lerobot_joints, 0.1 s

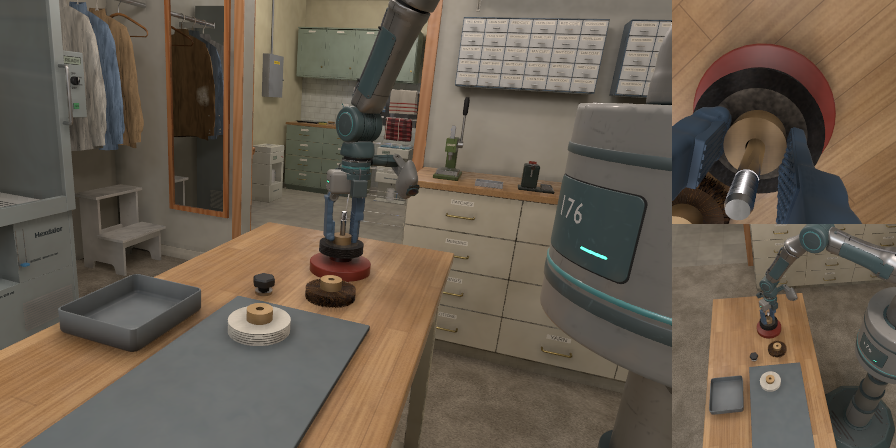R joints 57 74 77 -1 28 -156, 363 -521 902, -1 0 -100, -99 -17 1, 39. Torso joints 464. Base. Camera 486 474 1202, -9 -96 -26, -100 7 7
{"j1.pos": 57.3, "j2.pos": 74.2, "j3.pos": 77.4, "j4.pos": -0.8, "j5.pos": 28.3, "j6.pos": -156.5, "grip.pos": 44, "t1.pos": 463.7, "forward.pos": 0.0, "left.pos": 0.0, "turn_left.pos": 0.0}

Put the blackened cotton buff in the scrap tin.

{"j1.pos": 57.3, "j2.pos": 72.3, "j3.pos": 78.9, "j4.pos": -0.7, "j5.pos": 28.5, "j6.pos": -156.6, "grip.pos": 33, "t1.pos": 463.6, "forward.pos": 0.0, "left.pos": 0.1, "turn_left.pos": 0.0}
